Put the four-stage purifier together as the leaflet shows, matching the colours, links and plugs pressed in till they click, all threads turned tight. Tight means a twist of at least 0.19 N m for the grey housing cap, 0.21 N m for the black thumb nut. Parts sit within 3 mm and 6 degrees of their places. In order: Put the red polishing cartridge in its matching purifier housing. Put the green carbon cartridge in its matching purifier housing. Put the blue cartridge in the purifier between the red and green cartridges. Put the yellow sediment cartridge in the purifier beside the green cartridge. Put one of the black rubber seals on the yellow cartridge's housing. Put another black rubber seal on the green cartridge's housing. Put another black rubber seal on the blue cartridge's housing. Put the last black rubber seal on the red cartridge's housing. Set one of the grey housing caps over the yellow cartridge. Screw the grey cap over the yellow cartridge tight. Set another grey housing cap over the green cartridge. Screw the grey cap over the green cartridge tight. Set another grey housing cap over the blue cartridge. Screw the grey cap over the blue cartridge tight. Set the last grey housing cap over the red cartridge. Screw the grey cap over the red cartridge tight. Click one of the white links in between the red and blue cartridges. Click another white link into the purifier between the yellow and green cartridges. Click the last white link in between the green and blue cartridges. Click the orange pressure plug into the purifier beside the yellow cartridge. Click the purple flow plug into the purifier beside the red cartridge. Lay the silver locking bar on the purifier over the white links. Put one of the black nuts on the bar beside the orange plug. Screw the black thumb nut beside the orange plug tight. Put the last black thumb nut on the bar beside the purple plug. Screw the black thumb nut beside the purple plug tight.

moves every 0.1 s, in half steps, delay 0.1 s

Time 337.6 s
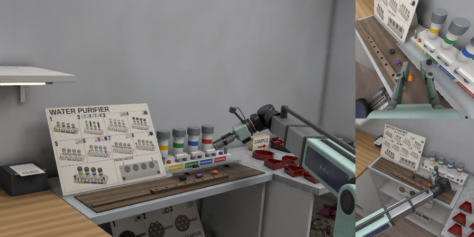C510 R545599642415552501500498600027e599573616

R501580494
R501544498
hold
hold
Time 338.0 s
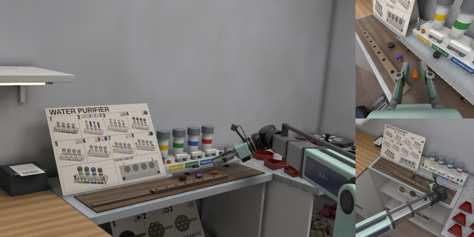C510 R546611641413549501501500600027e599583615

hold
hold
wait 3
R501518498498502499500
R503534499
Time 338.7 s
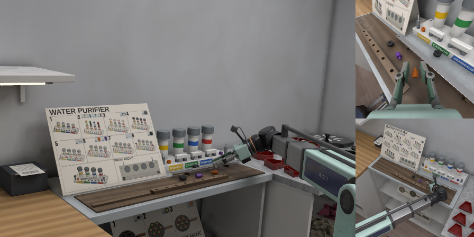C510 R546612641413550501501500600027e599583615

R503544499
R502540501
R500528500
hold
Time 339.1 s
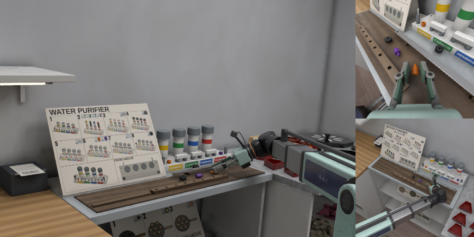C510 R546618640413550501501500600027e599589615

hold
hold
R500502500500500500473
hold
R500500500
